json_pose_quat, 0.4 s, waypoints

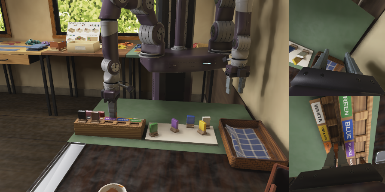R 234 -409 63, 1 -1 -100, 94 -35 1, 12. L 275 160 147, 0 0 -100, 5 100 0, 50. Base. Camera 1214 -479 525, -91 20 -36, 21 98 0
{"right": {"position": [0.234, -0.409, 0.063], "rotation": [0.007, 0.821, 0.570, 0.000], "gripper": 0.012}, "left": {"position": [0.275, 0.160, 0.147], "rotation": [0.001, -0.025, -1.000, -0.001], "gripper": 0.050}, "base": [0.000, 0.000, 0.000]}

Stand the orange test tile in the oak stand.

{"right": {"position": [0.236, -0.408, 0.061], "rotation": [0.002, 0.822, 0.569, 0.003], "gripper": 0.027}, "left": {"position": [0.276, 0.160, 0.146], "rotation": [0.000, -0.028, -1.000, 0.000]}}
